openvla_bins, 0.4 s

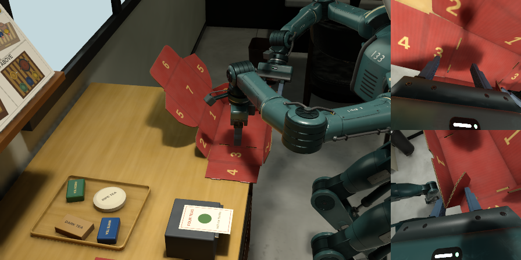R 242 -94 1533, -19 98 -6, -94 -17 29, 42. L 123 6 1374, 1 75 67, 6 -67 74, 73. Base. Camera 1644, -3 -82 -57

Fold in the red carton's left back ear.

135 106 146 133 105 116 127 123 145 93 154 112 80 170 128 128 128
